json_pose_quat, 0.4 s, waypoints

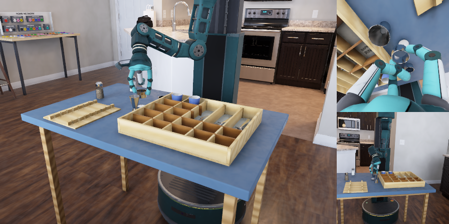R 362 -157 98, -4 4 -100, -90 -44 2, 46, tips 0 29 107, 37 21 153, -19 11 162. Base. Camera 1242 458 415, -81 -45 -36, -49 87 1
{"arm": {"position": [0.362, -0.157, 0.098], "rotation": [0.007, -0.847, 0.530, 0.029], "gripper": 0.046, "thumb": [0.000, 0.029, 0.107], "index": [0.037, 0.021, 0.153], "middle": [-0.019, 0.011, 0.162]}, "base": [0.000, 0.000, 0.000]}

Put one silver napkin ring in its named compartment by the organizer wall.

{"arm": {"position": [0.402, -0.037, 0.101], "rotation": [0.015, -0.922, 0.387, 0.019], "gripper": 0.032, "thumb": [0.000, 0.030, 0.107], "index": [0.034, 0.020, 0.152], "middle": [-0.016, 0.010, 0.162]}}
